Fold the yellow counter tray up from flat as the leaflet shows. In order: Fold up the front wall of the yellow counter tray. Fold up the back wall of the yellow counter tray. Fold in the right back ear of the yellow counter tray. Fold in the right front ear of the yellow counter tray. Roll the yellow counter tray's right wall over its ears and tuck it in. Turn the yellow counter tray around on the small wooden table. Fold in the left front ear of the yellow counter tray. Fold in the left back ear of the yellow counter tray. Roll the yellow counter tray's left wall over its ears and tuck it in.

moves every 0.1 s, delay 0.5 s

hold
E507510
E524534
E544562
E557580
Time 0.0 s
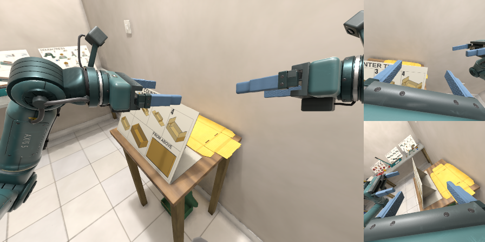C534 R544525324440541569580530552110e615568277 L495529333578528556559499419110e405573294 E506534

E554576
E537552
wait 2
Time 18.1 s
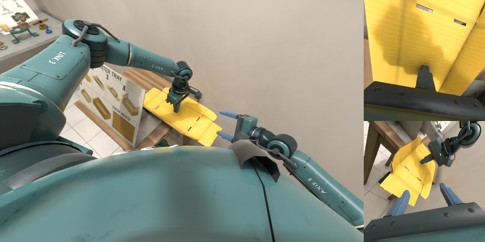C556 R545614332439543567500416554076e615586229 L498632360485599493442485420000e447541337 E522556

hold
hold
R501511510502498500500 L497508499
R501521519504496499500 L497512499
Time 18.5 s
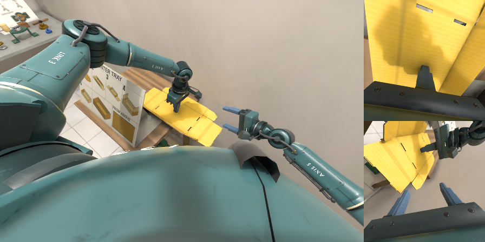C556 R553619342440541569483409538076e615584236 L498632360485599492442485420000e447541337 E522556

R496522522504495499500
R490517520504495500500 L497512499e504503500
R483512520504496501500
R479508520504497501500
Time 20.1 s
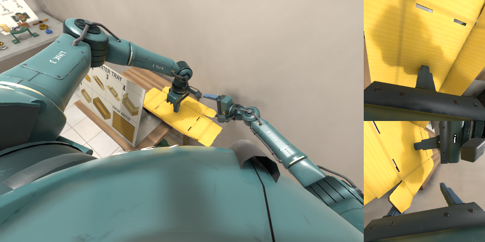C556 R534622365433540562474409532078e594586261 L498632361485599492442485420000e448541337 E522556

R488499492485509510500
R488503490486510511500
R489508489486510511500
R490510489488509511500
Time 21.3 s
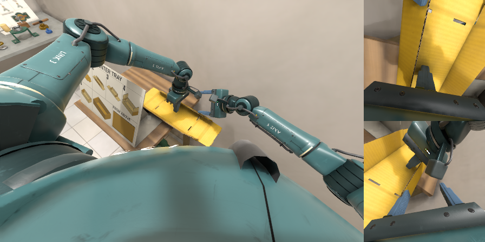C556 R528614360439556556503431572076e602577266 L498632361485599493442485420000e448541337 E522556

R522505479499501496460 L497478502501500490500
R522507479499501496460 L498474506502501485500
R516507484499500497460 L498477508501501485500
R509505491499500499463 L498481510499501489540
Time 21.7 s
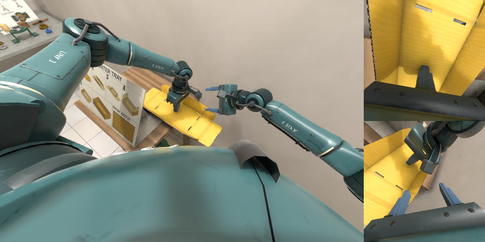C556 R535609355443560556498431572064e608573262 L498632360486599492442485420000e447540337 E522556

L499484514498501492540
L500486518497501495500
L501488521496500496500
L503491521497500496500
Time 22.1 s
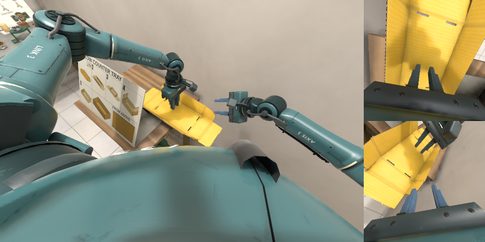C556 R544611347447564556495432573028e615572254 L497622362503600494439498421030e434536335 E522556

L502495514498501498500
hold
L500500500500500500500
hold
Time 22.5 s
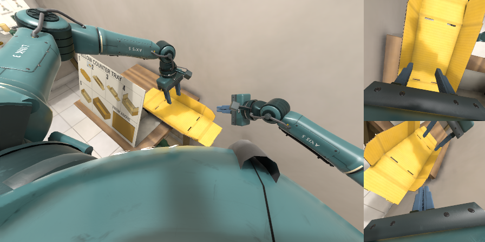C556 R545612346447564556496432574000e616572253 L497615370514598489438500421069e432536334 E522556

L501501502
R500501501500500499500 L506502509501500501500
R500502502 L512504516502500502500
R499502503500500499500 L513507517502500502500
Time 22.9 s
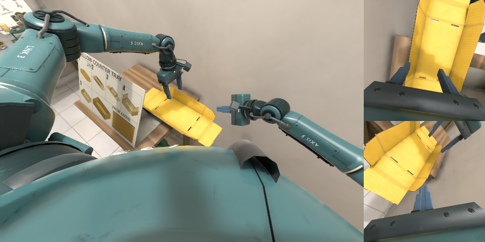C556 R545612346447564556496432574000e616572253 L498614372515598488438500422070e434536335 E522556

R499501503 L510510513501500502500
R498501503500500499500 L505515508
R499501503499500499500 L503520504
R499502503 L501519502
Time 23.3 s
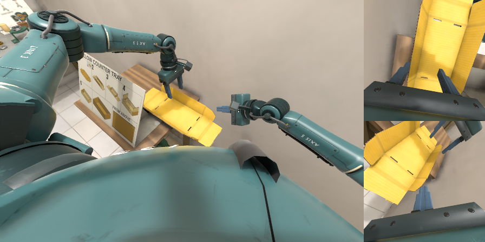C556 R545612347448565556495432574000e616572254 L500615376514598489438500422070e438537336 E522556

R500502503500500499500 L501514501501500500460
R499501503500500499500 L500508500501500500460
R499501503 L500505499500500500460
R499501503500501499500 L500503500500500500460
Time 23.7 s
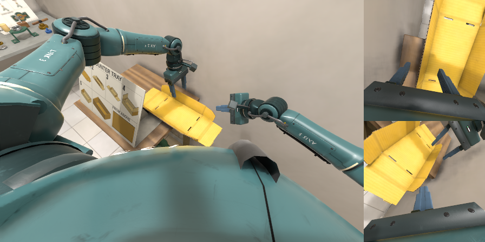C556 R544613348449565555494433574000e614572255 L503621380512599490438499422070e445541337 E522556

R499501503 L500502500500500500460
R499501503499500499500 L500500500500500500460
R500502503499500499500
R499501503500500499500
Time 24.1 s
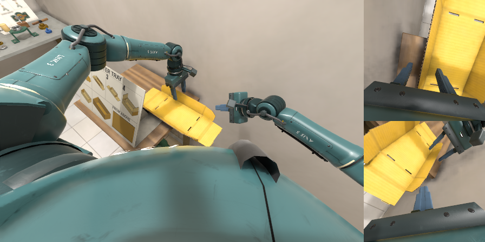C556 R544613349449566555493433574000e614572257 L503625380512599490438500422050e446544336 E522556

R499501502500500499500
R499501503
R499502504500500499500 L499503501
R499502504 L496503503500499500500
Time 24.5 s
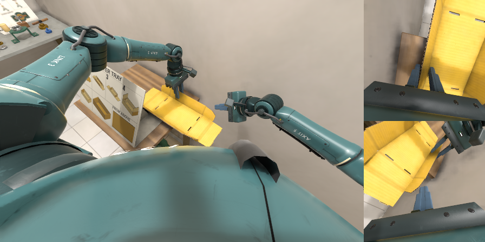C556 R544614351451567555493434575000e613572258 L503626380512599490438500422014e447544336 E522556

R500502503499501499500 L491503506500498500500
R499501503499501499500 L485503510499498501500
R499501503 L482503512499498501500
R499501502500500499500 L484502510499498501500
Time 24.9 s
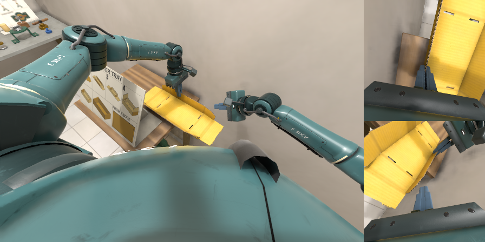C556 R543614352451568555492434575000e612572259 L503625380512599490438499422002e447544337 E522556

R499501502 L488503508499498501500
L493509505499499501500
L497514502499500501500
L498515500499500501500
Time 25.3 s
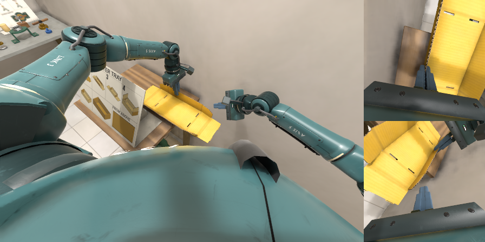C556 R543615353453569555492435575000e610572261 L498625384512599489440498420002e446544336 E522556

hold
hold
hold
hold
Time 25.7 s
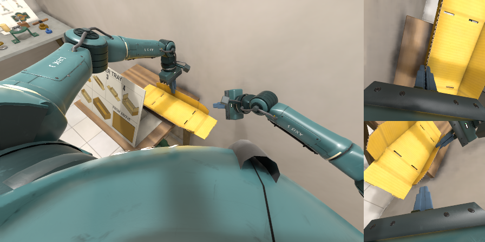C556 R543615354453569555491434575000e610572262 L496625387511599488442497419002e448546337 E522556

hold
hold
R500502503
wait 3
R496507511500501497500
R493513520500501494500
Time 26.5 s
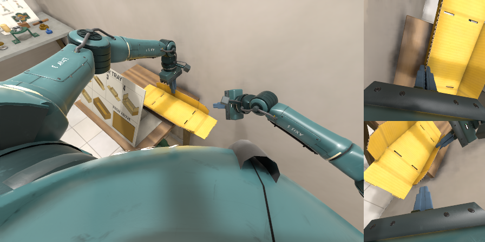C556 R543615354453569555491434575000e610572262 L496625387510599487442496419002e448546337 E522556

R489519523500501494500
R488522520500500495500
R489522508499500498500
R490518496497501500500
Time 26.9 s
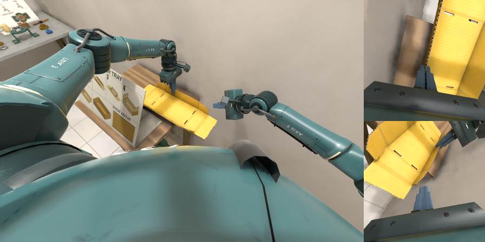C556 R542617357456570556490434575000e608572263 L496625387511599487442496419002e448546337 E522556

R487513487496503501500
R482506484495504503500
R478503486493507505500
R477502492492509506500
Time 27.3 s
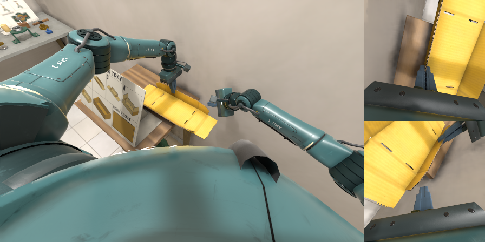C556 R538624362460573555487435575000e600574270 L496625387510599487442496419002e448546337 E522556

R476502498492511507500
R478502504492514508500
R480503508492515509500
R482503510493515509500
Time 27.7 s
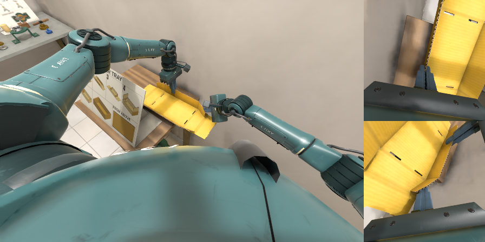C556 R531627356460575553494441580000e598578268 L496625387510599487442496419002e448546337 E522556

R485502514493515508500
R488503517494515508500
R493503521494515508500
R496503523494515508500
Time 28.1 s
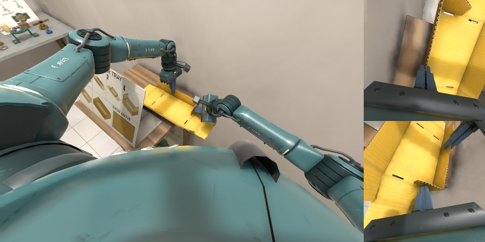C556 R521628357461576552517451585000e590581270 L496625387511599487442496419002e448546337 E522556

R498502518495512507500
R500499510496508506500
R501485499495504506500
R501470490493500507500
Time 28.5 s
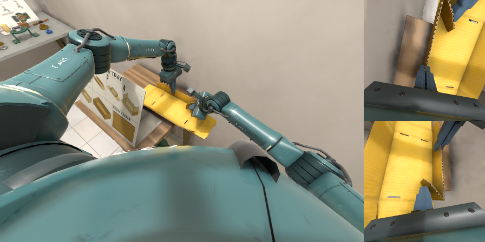C556 R516628363463577553541462583000e580583273 L496625387511599487442496419002e448546337 E522556

R501468479492498508500
R500476471491498507500
R497487462491498506500
R495496455492497505500
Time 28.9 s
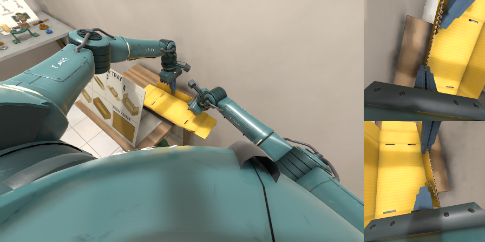C556 R516626367462577552555474579000e577582275 L496625387511599488442496419002e448546337 E522556

R493501450492496504500
R489502448492496504500
R485507448495498503500
R483513452
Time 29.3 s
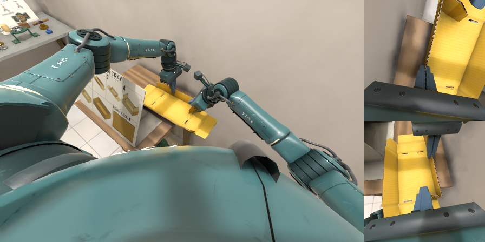C556 R515614354453578542555489583000e585582272 L496625387511599488442496419002e448546337 E522556

R486521466
R491527483
R496532499
R500532510
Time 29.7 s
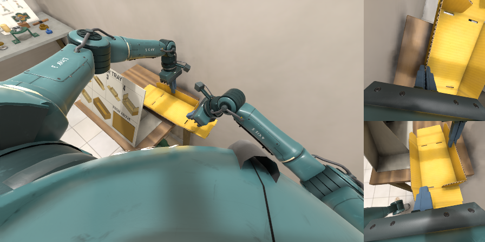C556 R511615333447578533552499585000e592587262 L496625387511599488442496419002e448546337 E522556

R510519515499499499500
R520504515
R521493520499500499500
R514490524
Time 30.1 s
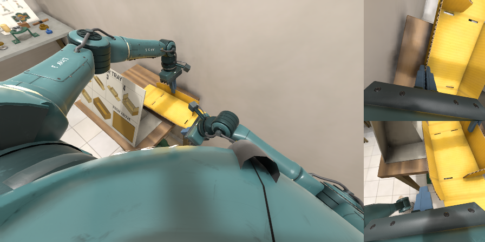C556 R507626323447579533552499585000e591592256 L496625387511599488442496419002e448546337 E522556

R503489527
R496491528
R488494526
R481498522 L497515499
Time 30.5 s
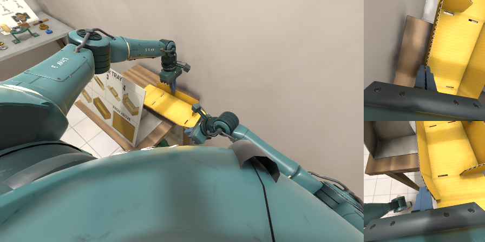C556 R513629330448579532552500586000e592590258 L496625387511599488442496419002e448546337 E522556

R475502516
R473506510
R477507504
R484506500500501500500
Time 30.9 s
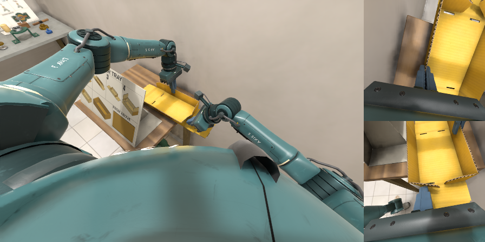C556 R512624340448580531551500586000e588587266 L496625387511599488442496419002e448546337 E522556

R499493506502502502500
R513479513503504505500
R522476510504504508500
R523481499505501510540
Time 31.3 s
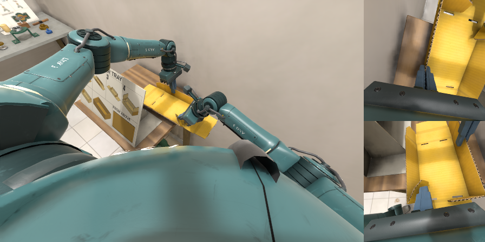C556 R502625345448580531551500586000e579586271 L496625387511599488442496419002e448546337 E522556

R530488485507499510540e533513466
R536494474507499511540
R538500468506498511540
R535504466506497510540
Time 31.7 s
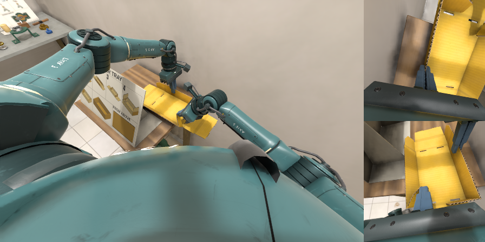C556 R505619347445575537555500583000e583586269 L496625387511599488442496419002e448546337 E522556

R530512463505496510540 L497515499501501500500
R526521461505496509539
R521528466505496509500 L497515499501501500500
R517533473504496509500 L497515499501501500500
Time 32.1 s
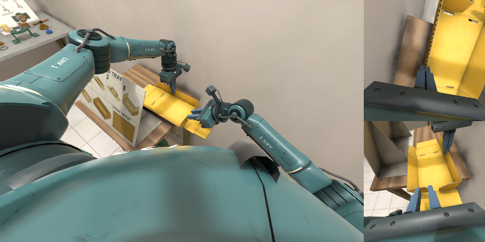C556 R519615337433561543554500584028e598590252 L496625387511599488442496419002e448546337 E522556

R514540484504497508500
R511543493504499507500 L497515499501501500500
R506529498
R501511500
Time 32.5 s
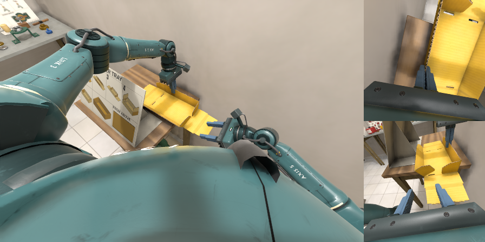C556 R531622321424548543549499587064e608591231 L496625387511599489442497419002e447546337 E522556

R500502502500500500500
hold
hold
R492509508500499502500
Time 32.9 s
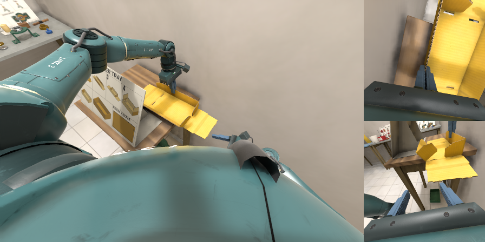C556 R536637316418537544548500588076e603596223 L496625387512599490442499419002e446545337 E522556

R484516515501499503500
R477511519501500502500
R476500519500502500500
R483487513499503497500
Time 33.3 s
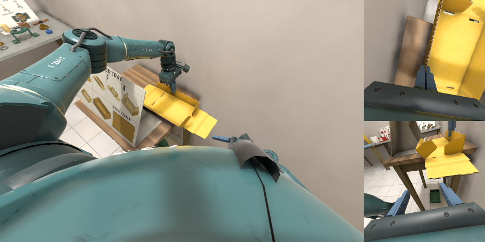C556 R536637316418537544548500588076e603597223 L496625387512599490442499419002e446545337 E522556

R493477506497505495500e515491504
R497472503495506492500e523486506
R493471504494506491500
R488474506494506489500
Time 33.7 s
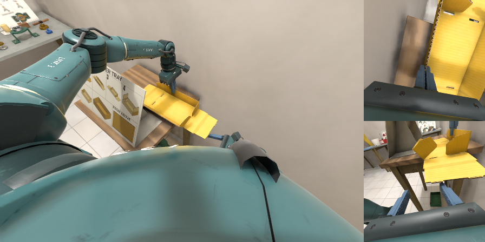C556 R527640323417534545548500588076e595600230 L496625387512599490442499419002e446545337 E522556

R485479508493507488500
R484485510495508486500
R486491510496508484500
R487494509497508484500
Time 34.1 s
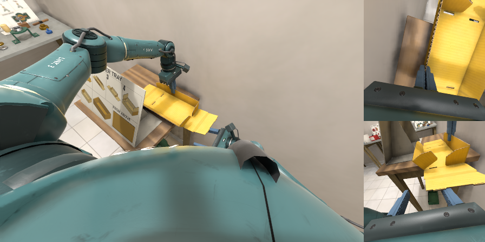C556 R524629325425545549554499584076e603595234 L496625387512599490442499419002e446545337 E522556

R487496509497508484500
R488499509497509484500
R489501509496509484500
R491502509496509484500e472496526
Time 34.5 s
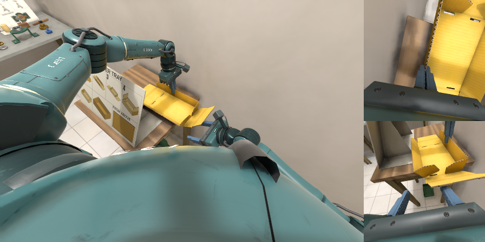C556 R518622327442563552562494578076e596597241 L496625387512599490442499419002e446545337 E522556

R491502509496509484500e484483538
R492503510496510485500e490474545
R493503512496511486500e485474542
R495501515496512489500e478478534
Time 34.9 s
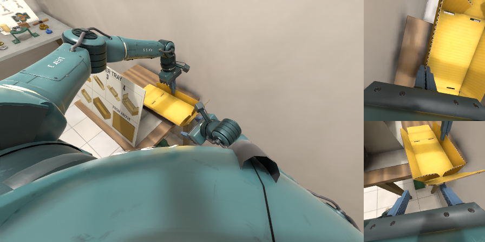C556 R513621330465576555569481570076e584598250 L496625387512599490442499419002e446545337 E522556

R497500518497513491500e476481527
R502500522498511493500e482481523
R506499524499508494500e488479521
R502497520500506493500e485478520
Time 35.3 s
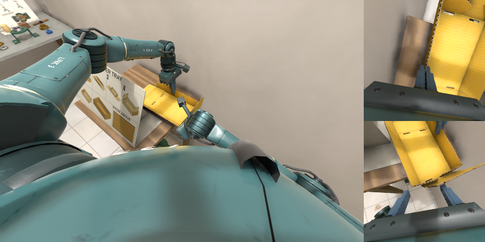C556 R510621334491584554574469560076e577590267 L496625387512599490442499419002e446545337 E522556

R493495516501505491500e478477520
R485498514499502493500e475478518
R483502515496499496500e476478515
R485508515492496501500e482481511
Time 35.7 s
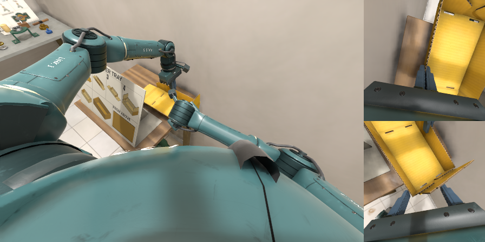C556 R510620342510585551579462549076e570581277 L496625387512599490442499419002e446545337 E522556

R489513513488494504500e487485508
R494516509486493504500e490490505
R499517505484492503500
R503517500484491502500
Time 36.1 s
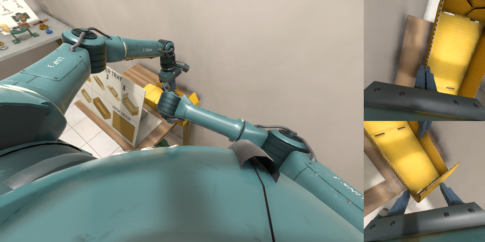C556 R506619347521585549576455546077e560572285 L495625388513599491441500419002e446545337 E522556

R507517497484490500500
R509515495487488497500
R509513494490486496500
R507509491494484497500
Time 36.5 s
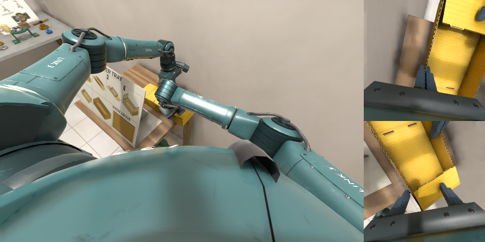C556 R503623350513594533573468561076e555566287 L495625388513599491441500419002e446545337 E522556

R504506490496482497500
R504504490497481497500
R505504492497482497500
R506504493497482496500
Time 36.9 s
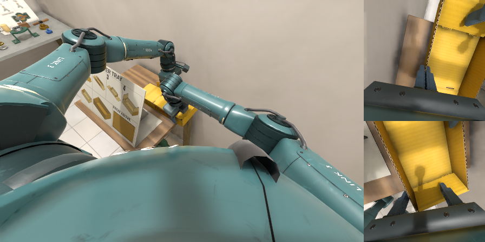C556 R505627348512598518560479577076e552565288 L496625387513599491441500419002e446545337 E522556

R506504494497482496500
R505504495497482496500
R506504496497482496500
R506503497497482496500
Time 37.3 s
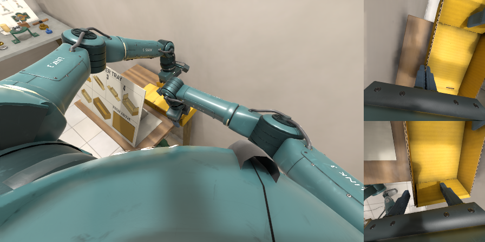C556 R506628345512598518537479591077e557565288 L496625387513599491441500419002e446545337 E522556

R507503500497482496487
R508503502498482495500e505500500
R508503504498482495500
R508503504497482495500
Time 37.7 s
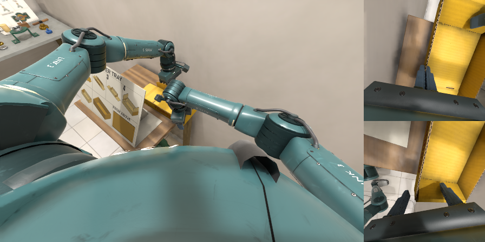C556 R509628343514597520506479598077e560564288 L496625387513599491441500419002e446545337 E522556

R508504506497482495486
R507504507497482495500
R507504508497482495500
R507504508498482494500
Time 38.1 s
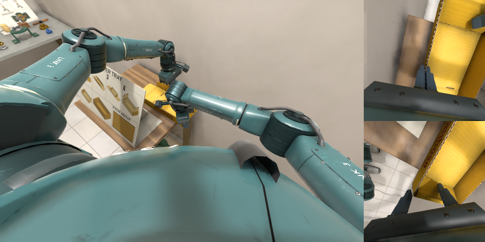C556 R511628344515597522482481597064e562563289 L496625387513599491441500419002e446545337 E522556

R506503508498482494500
R505503509497482494500
R505503510497482495488
R504503509497482495500
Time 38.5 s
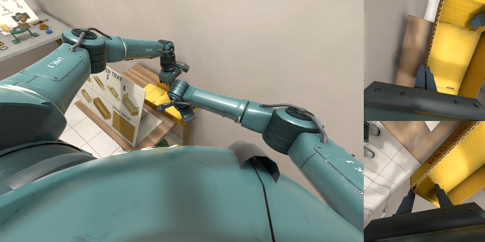C556 R513628347516596523453487587050e563561290 L496625387513599491441500419002e446545337 E522556

R503502508497483495500
R502502505497486496500
R502504502498491497485
R503504500499496498500
